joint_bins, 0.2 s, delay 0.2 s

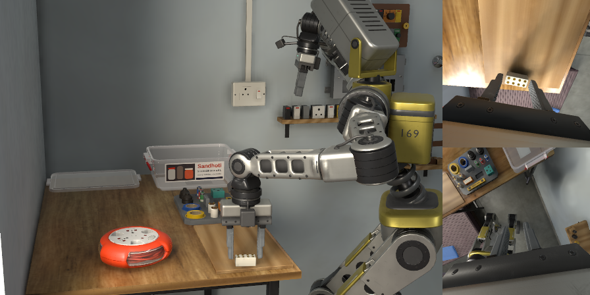R joints 127 57 -77 131 127 -103 66, 269 -181 323, 16 5 -99, 26 -96 -1, 30. L joints 107 104 -119 122 -100 81 -50, 272 440 38, 0 0 -100, -93 -36 0, 55. Torso joints 316. Base. Camera -58 1747 594, 28 -93 -23, -96 -29 1

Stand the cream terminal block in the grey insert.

128 128 128 128 128 128 128 69 128 128 128 128 128 128 128 127 128 128 128 128
